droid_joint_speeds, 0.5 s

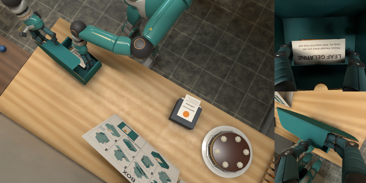R joints 83 40 -42 70 -89 90 -73, 577 -80 193, 5 45 -89, 46 -80 -38, 41, tips 0 -31 145, 12 27 146, -12 27 146. L joints 87 28 -79 85 -116 78 -13, 526 -1 16, 32 1 -95, -1 -100 -2, 126, tips 0 80 143, 12 -78 144, -12 -79 144. Torso joints 482. Base. Camera 618 508 1105, -15 -15 -98, -68 74 -1

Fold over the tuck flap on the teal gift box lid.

[0.23, -0.07, -0.22, 0.01, -0.33, 0.21, 0.26, 0.53, 0.000, -0.017, -0.001, 0.000, 0.017, -0.001, 0.000, 0.017, 0.000, 0.00, 0.00, 0.00, 0.00, 0.00, 0.00, 0.00, 0.00, 0.000, 0.000, 0.000, 0.000, 0.000, 0.000, 0.000, 0.000, 0.000, 0.000, 0.000, 0.000, 0.000]
